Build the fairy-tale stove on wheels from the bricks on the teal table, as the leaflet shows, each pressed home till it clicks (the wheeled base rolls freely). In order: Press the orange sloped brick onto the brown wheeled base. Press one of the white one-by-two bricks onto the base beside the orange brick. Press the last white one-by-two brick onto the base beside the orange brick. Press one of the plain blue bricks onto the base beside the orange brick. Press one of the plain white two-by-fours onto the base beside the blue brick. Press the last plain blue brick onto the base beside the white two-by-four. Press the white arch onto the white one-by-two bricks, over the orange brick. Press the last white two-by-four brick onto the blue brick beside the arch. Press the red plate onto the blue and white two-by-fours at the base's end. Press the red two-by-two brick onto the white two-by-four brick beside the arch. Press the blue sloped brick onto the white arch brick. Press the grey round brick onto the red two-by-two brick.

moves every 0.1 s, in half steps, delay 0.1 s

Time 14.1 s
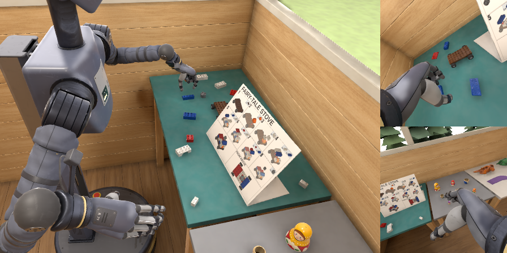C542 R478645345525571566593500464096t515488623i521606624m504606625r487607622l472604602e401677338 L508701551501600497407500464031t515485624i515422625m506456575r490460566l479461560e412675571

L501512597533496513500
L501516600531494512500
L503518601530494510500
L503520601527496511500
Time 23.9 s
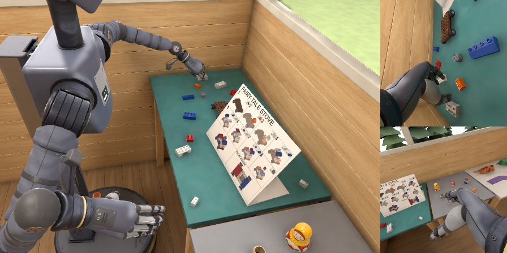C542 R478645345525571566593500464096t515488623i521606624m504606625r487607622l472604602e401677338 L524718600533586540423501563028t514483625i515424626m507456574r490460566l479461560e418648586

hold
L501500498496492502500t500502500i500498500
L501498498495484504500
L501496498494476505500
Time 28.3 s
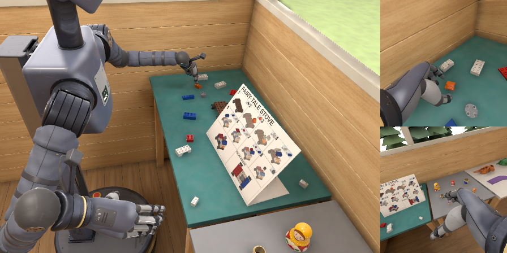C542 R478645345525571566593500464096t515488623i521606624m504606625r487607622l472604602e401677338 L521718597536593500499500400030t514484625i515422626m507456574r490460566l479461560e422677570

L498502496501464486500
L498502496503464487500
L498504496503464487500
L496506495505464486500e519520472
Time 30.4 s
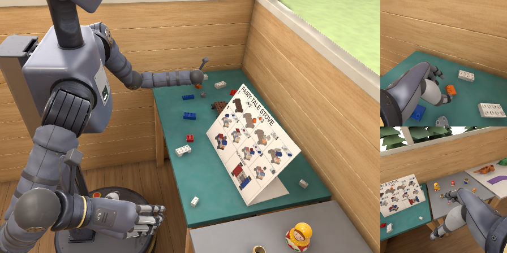C542 R478645345525571566593500464096t515488623i521606624m504606625r487607622l472604602e401677338 L520721596542574552578500437030t514484625i515422626m507456574r490460566l479461560e441692546

L517532523
L514536518t501497499i501503499
L507534508t500498500i500502500
L502524501t500496500i500504500
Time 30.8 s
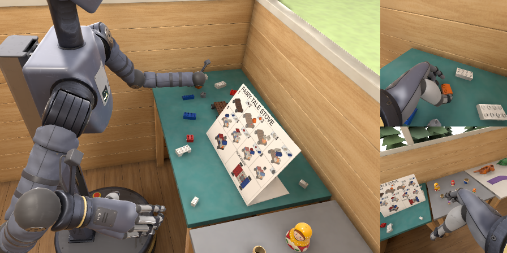C542 R478645345525571566593500464096t515488623i521606624m504606625r487607622l472604602e401677338 L523727600542574552578500437029t514484625i515423626m507456574r490460566l479461560e444691546

L500514500t500496500i500504500l500500499
L500508500t500498500i500502500l500501500
hold
hold
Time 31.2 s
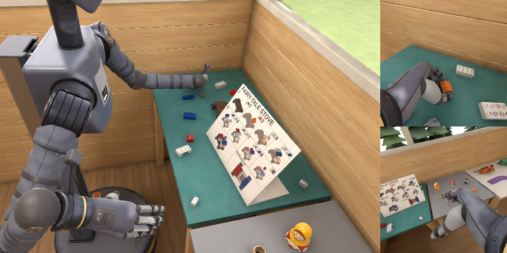C542 R478645345525571566593500464096t515488623i521606624m504606625r487607622l472604602e401677338 L524731600542574552578500437023t515480624i515427626m507456574r490460566l478461559e445691545

Lt500496500i500505500
Lt500495500i500506500
L499500502t500495500i500506500
Lt500495500i500506500
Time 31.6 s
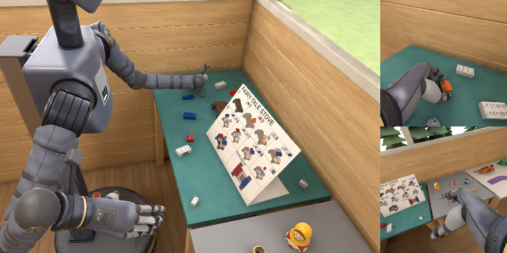C542 R478645345525571566593500464096t515488623i521606624m504606625r487607622l472604602e401677338 L523731600542574552578500437018t515476625i515431626m507456574r490460566l478461560e445691545

Lt500499499i500503499
Lt501493498i501508498m500500499r500500499l501499499
Lt501487497i502513496m500500497r500500497l501500497
Lt501483496i502515496
L500498500m500500497r500500497l501500497
L500490500i502515496m500500497r500500497l501499497
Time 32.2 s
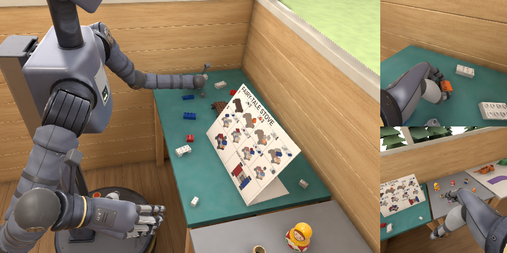C542 R478645345525571566593500464096t515488623i521606624m504606625r487607622l472604602e401677338 L523731600542574552578500437015t515475624i515433625m507456572r490460563l479461557e445691545

L500480500m500500497r500500497
L500466500m500500497r500500497l500500498
L500456500m500500497r500500497l500500498
L500456500
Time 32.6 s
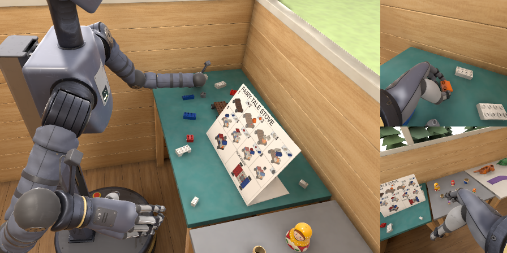C542 R478645345525571566593500464096t515488623i521606624m504606625r487607622l472604602e401677338 L523727600542574552578500437015t515475624i515433625m507456568r491460560l479460554e444691546

L500466500t502484496m500500497r499499498l500499498
L500482500
hold
Lm500499498r500499499l500499499
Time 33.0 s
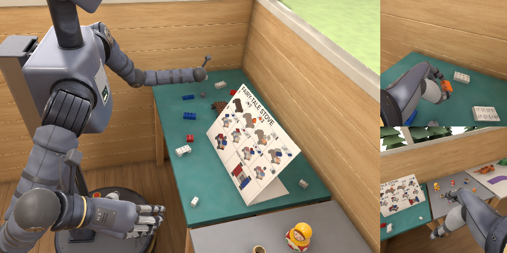C542 R478645345525571566593500464096t515488623i521606624m504606625r487607622l472604602e401677338 L523720600542574552578500437015t515474624i515433625m507456565r490459558l479460552e444690547

hold
L501498498500502500500
L507492485500508500500r500499499
L513484470500516500500e489500507
L520478458499526502500
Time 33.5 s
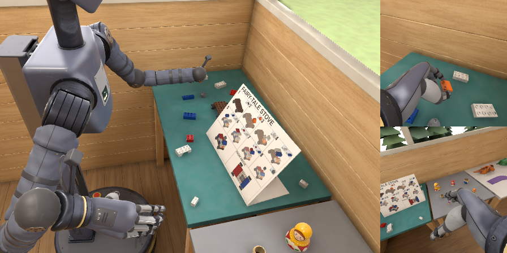C542 R478645345525571566593500464096t515488623i521606624m504606625r487607622l472604602e401677338 L524719598544574550575500434015t515474624i515433625m507455563r490458556l478459551e444690548

L524476450499532502500
L524480450500536500500
L521484453500538500500
L519486459500540500500
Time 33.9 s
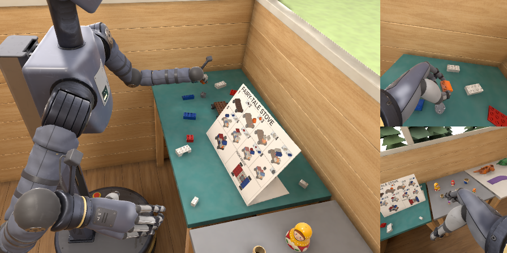C542 R478645345525571566593500464096t515488623i521606624m504606625r487607622l472604602e401677338 L530714587554575538558500418015t515474624i515433625m507455563r490458556l478459551e440691549

L518488463500540500500
L516490467500538500500e469490527
L516490469500538500500
L516492472500540500500
